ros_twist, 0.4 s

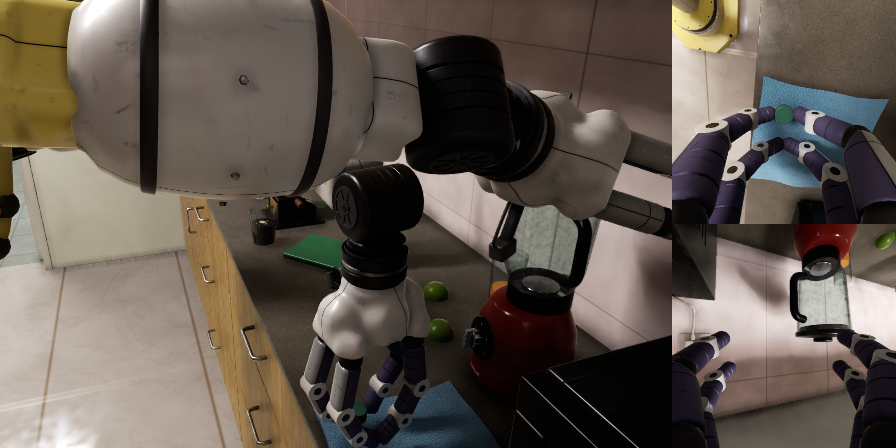R 1100 30 406, 57 72 -39, -79 62 0, 180, tips 30 -103 234, 29 102 235, -29 102 235, -29 -102 235. L 832 -32 49, -1 0 -100, 78 62 -1, 25, tips 30 26 234, 29 -25 234, -29 -10 234, -29 10 233. Camera 890 -661 627, -15 91 -40, 99 17 1

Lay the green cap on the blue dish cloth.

right_twist: {linear: {x: 0.000, y: 0.000, z: 0.000}, angular: {x: 0.00, y: 0.00, z: 0.00}}
right_gripper: {position: 0.179}
right_thumb: {thumb_x: 0.000, thumb_y: 0.000, thumb_z: 0.000}
right_index: {index_x: 0.000, index_y: 0.000, index_z: 0.000}
right_middle: {middle_x: 0.000, middle_y: 0.000, middle_z: 0.000}
right_ring: {ring_x: 0.000, ring_y: 0.000, ring_z: 0.000}
left_twist: {linear: {x: -0.001, y: 0.001, z: -0.054}, angular: {x: 0.00, y: 0.00, z: -0.19}}
left_gripper: {position: 0.010}
left_thumb: {thumb_x: 0.000, thumb_y: 0.000, thumb_z: 0.000}
left_index: {index_x: 0.000, index_y: 0.000, index_z: 0.000}
left_middle: {middle_x: 0.000, middle_y: 0.000, middle_z: 0.000}
left_ring: {ring_x: 0.000, ring_y: 0.000, ring_z: 0.000}
